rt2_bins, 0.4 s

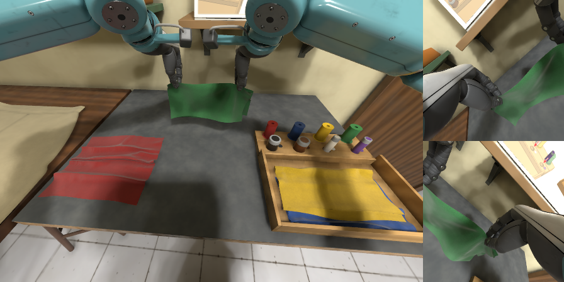R 646 -44 176, 17 0 -99, 99 0 17, 0, tips 16 40 124, 22 54 125, 4 53 124. L 646 131 177, 17 0 -99, -99 0 -17, 0, tips 16 -40 124, 21 -54 125, 4 -53 124. Base. Head 4 46. Camera 260 6 351, 69 5 -72, 7 -100 0

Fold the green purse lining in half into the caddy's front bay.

0 120 128 136 128 132 128 255 128 128 128 128 128 128 128 128 128 120 128 137 127 133 128 255 128 128 128 128 128 128 128 128 128 128 128 128 128 128
